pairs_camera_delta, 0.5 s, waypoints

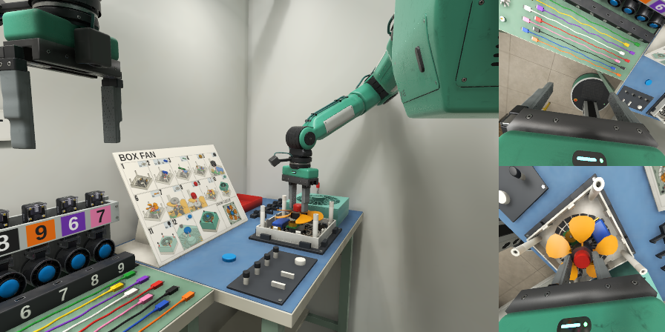R 151 123 938, -1 99 13, -58 -11 81, 41. L -204 -36 357, -1 99 13, 30 -12 95, 110. Base. Camera 336, 1 -99 -13

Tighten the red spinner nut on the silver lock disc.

R: position x=+0 y=+0 z=+1 rotation rx=+0.9 ry=-65.9 rz=-8.3 | L: position x=+0 y=+0 z=+0 | base forward=+0 left=+0 turn_left=+0.0
